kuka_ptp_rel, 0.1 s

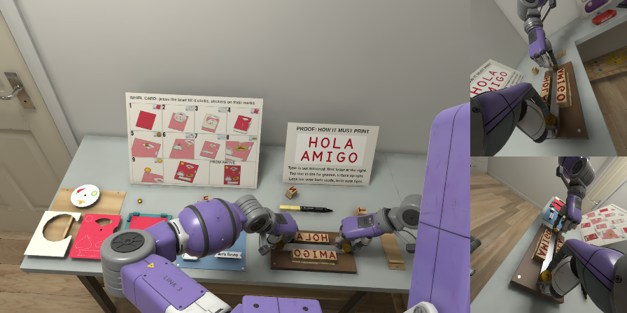R joints 102 47 -107 104 98 -35 -36, 433 -80 41, 0 -1 -100, 13 99 -1, 10, tips 16 30 124, 15 66 125, 7 45 63, -10 43 56. L joints 85 56 -88 112 72 -40 -8, 433 112 40, 0 0 -100, -43 90 0, 10, tips 16 -29 124, 15 -64 125, 7 -45 63, -10 -43 56. Torso joints 458. Base. Camera -18 260 894, 67 -1 -74, 4 -100 5

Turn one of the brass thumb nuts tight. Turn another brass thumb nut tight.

R: PTP_REL {A1 -0.28, A2 0.74, A3 -0.23, A4 2.53, A5 -11.35, A6 0.40, A7 15.43}
R: GRIP(0.0)
R: SET_thumb({thumb_x -0.2, thumb_y 0.9, thumb_z -0.1})
L: PTP_REL {A1 0.24, A2 -1.14, A3 0.52, A4 -2.49, A5 6.14, A6 -2.53, A7 -10.10}
L: GRIP(0.0)
L: SET_thumb({thumb_x -0.3, thumb_y 1.0, thumb_z 0.2})
L: SET_index({index_x -0.2, index_y -1.7, index_z 0.4})
